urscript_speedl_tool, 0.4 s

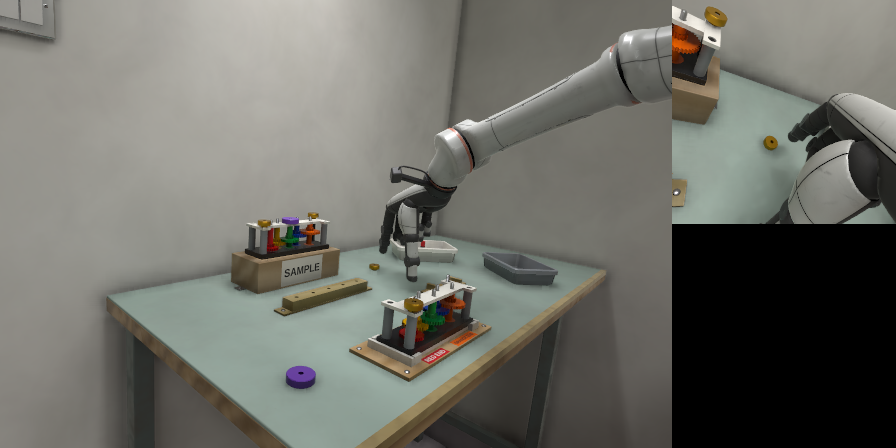R 154 217 874, -3 100 9, -29 -10 95, 91, tips 24 -7 178, 23 149 176, 9 60 104, -14 56 92, -30 55 83. Base. Camera 1065, 1 17 99, 100 -7 0

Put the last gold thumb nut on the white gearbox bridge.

speedl(in_tool([0.003, 0.008, -0.004, 0.00, 0.00, -0.02]), a=5)
rq_move(91)
set_thumb([-0.001, 0.023, 0.001])
set_index([-0.003, -0.020, 0.005])
set_middle([0.000, 0.003, 0.003])
set_ring([0.000, 0.000, 0.000])
set_little([0.000, 0.000, 0.000])
set_base([0.000, 0.000, 0.000])
